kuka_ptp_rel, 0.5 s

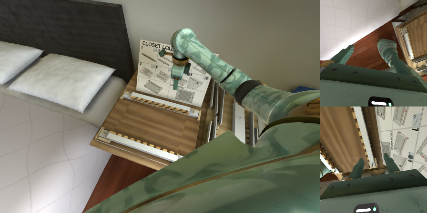R joints 38 37 -27 94 102 -140 34, 469 -322 978, -1 0 -100, 70 -71 0, 57. L joints 112 -22 75 98 -58 -139 -28, 392 413 1304, 0 0 -100, 0 -100 0, 110. Torso joints 430. Base. Head -28 56. Camera 101 -33 1455, 49 -26 -83, -47 -88 0

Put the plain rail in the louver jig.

R: PTP_REL {A1 -8.49, A2 15.86, A3 11.19, A4 4.68, A5 8.88, A6 1.63, A7 -9.78}
L: PTP_REL {A1 -0.22, A2 -0.03, A3 -0.01, A4 0.14, A5 0.07, A6 0.11, A7 -0.13}
SET_torso({t1 1.3})
